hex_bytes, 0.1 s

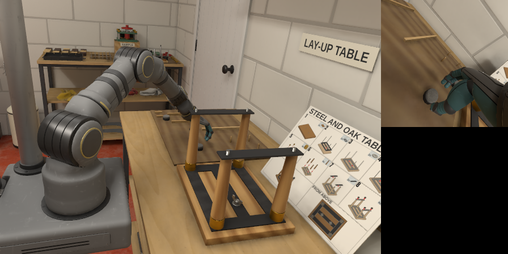R 82 510 1059, 3 100 1, 96 -3 29, 47, tips 13 10 104, 20 70 105, 6 69 105. Base. Camera 571, 4 40 92, 100 -9 0

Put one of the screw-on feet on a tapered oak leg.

8008008008008008006A4800800800800800800800800800800800800
